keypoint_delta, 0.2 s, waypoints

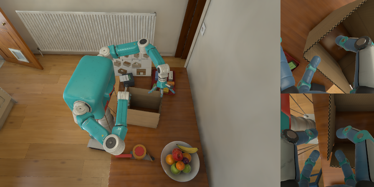R -106 1035 641, -5 88 47, 57 42 -71, 45, tips 0 -29 123, 29 0 123, 0 29 124, -29 0 123. L 173 1035 694, 3 95 -30, -5 -29 -95, 40, tips 0 27 123, 96 0 109, 0 -27 123, -93 0 112. Base. Camera 2129, 1 83 56, 100 -1 0

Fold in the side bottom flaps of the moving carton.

R463492574486529451479509449t500500500i500500500m500500500r500500501 L506505412537522552553489564t500500500i500500499m500499500r497500498 B499500500
